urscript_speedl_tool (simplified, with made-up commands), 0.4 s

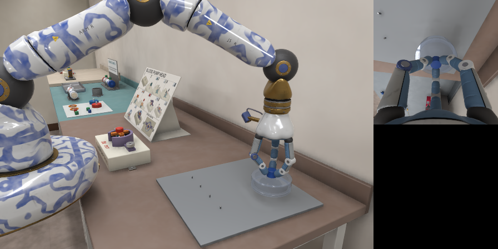R 205 327 625, 0 100 0, 99 0 12, 18, tips 0 -16 146, 15 8 146, -15 9 146. Base. Camera 411, -1 31 95, 100 2 0

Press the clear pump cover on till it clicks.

speedl(in_tool([0.149, -0.185, -0.045, 0.00, 0.00, 0.00]), a=5)
rq_move(250)
set_thumb([0.000, 0.000, 0.000])
set_index([0.000, 0.000, 0.000])
set_middle([0.000, 0.000, 0.000])
set_base([0.000, 0.000, 0.000])
